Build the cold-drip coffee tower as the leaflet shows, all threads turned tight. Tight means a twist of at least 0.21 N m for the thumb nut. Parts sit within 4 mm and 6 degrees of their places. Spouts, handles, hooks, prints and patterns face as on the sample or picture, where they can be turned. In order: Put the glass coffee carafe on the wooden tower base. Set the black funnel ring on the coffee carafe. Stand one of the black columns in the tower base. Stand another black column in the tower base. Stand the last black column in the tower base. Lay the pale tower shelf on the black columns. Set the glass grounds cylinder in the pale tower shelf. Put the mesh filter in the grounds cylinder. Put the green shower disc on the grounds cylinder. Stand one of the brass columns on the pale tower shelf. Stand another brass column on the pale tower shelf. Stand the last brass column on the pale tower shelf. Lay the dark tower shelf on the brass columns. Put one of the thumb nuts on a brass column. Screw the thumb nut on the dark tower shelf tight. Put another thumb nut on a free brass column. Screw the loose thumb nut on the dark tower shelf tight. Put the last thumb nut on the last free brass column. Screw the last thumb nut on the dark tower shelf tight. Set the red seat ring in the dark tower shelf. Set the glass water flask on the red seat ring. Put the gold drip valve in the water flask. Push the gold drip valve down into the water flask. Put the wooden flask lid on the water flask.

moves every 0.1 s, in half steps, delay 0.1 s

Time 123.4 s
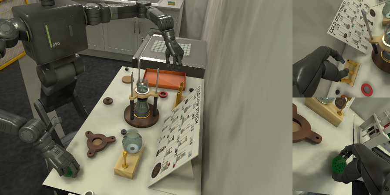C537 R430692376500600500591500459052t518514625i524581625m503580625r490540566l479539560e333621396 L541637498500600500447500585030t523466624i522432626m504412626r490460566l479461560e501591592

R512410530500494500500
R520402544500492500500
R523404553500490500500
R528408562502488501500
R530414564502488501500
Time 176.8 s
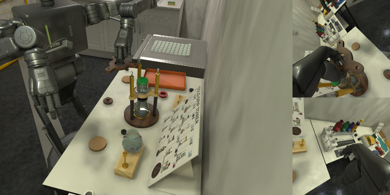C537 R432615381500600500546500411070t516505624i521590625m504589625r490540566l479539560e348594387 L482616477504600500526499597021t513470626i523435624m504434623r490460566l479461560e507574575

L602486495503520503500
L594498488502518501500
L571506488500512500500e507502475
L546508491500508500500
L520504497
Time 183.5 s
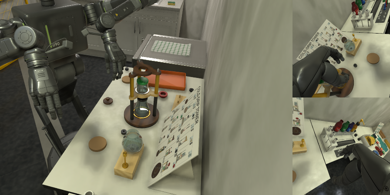C537 R432615381500600500546500411070t516505624i521590625m504589625r490540566l479539560e348593387 L466628452490599492433499574044t515483625i524424625m506424625r490460566l479461560e504560531

L466562494494462504500e481526418
L477566492495462502500e479534420
L487568489495462502500e483544430
L497570486492462504500e484556439
L508570484492462504500e486556450
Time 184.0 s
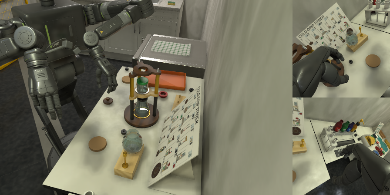C537 R432615381500600500546500411070t516505624i521590625m504589625r490540566l479539560e348594387 L460646448491598484412500547044t515483625i524424625m506424625r490460566l479461560e500571511

L519572484492462504500
L527572480493462502500e494576470
L532572478491462501500e501598485
L537572475491462501500e500612496
L543572475491462501500e496618505
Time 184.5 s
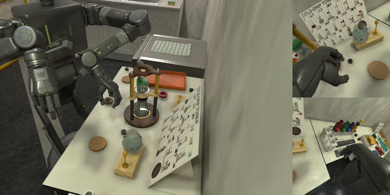C537 R432615381500600500546500411070t516505624i521590625m504589625r490540566l479539560e348594387 L466665442496597474401500515044t515483625i524424625m506424625r490460566l479461560e498593505

L548570473492464499500e488600504
L550574474492464499500e482594504
L548568475490466498500e477576500
L541556481492474499500e478564501
L529538485494482498500e482550504
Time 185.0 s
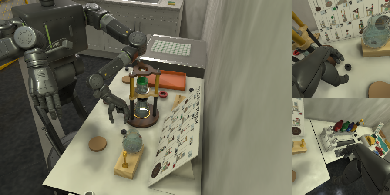C537 R432615381500600500546500411070t516505624i521590625m504589625r490540566l479539560e348593387 L479684434506595468402500483044t515483625i524424625m506424625r490460566l479461560e494616506

L515520495e489530502
hold
hold
hold
hold
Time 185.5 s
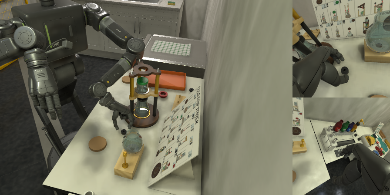C537 R432615381500600500546500411070t516505624i521590625m504589625r490540566l479539560e348593387 L482688433508594467403500477044t515483625i524424625m506424625r490460566l479461560e493619506

hold
hold
L501496503
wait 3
L501516503
L501532503e489532507
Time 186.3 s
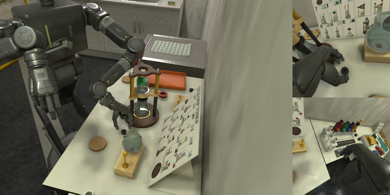C537 R432615381500600500546500411070t516505624i521590625m504589625r490540566l479539560e348593387 L482689433508594467403500477044t515483625i524424625m506424625r490460566l479461560e492620506

L499540504e486540510
L499534504e486534508
L499518502498498499500
hold
hold
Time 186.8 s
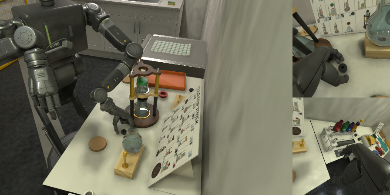C537 R432615381500600500546500411070t516505624i521590625m504589625r490540566l479539560e348593387 L482696433509594467403501477044t515483625i524424625m506424625r490460566l479461560e490626508

hold
Lt500494500i498502500m499499500
Lt499496501i499504500m499502501
Lt500496501
L500500504t500495500i500504499
Lt501494500i500504499
Lt501494500i500504499
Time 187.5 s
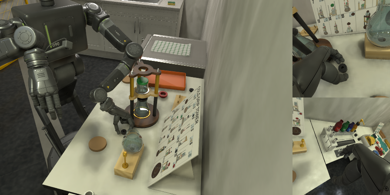C537 R432615381500600500546500411070t516505624i521590625m504589625r490540566l479539560e348593387 L482696433509594467403501477034t515476625i523429625m505425626r490460566l479461560e490626508

Lt501494500i500504499
Lt501494500i500504499
Lt501493499i500504499
Lt500492499
Lt499492499
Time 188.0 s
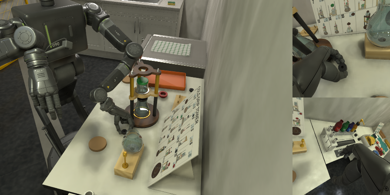C537 R432615381500600500546500411070t516505624i521590625m504589625r490540566l479539560e348594387 L482696433509594467403501477026t516470625i523432624m505425626r490460566l479461560e490626508

Li499504499
Lt500492499
L496492505499502502500
L492476510
L484452520498506499500t500495499
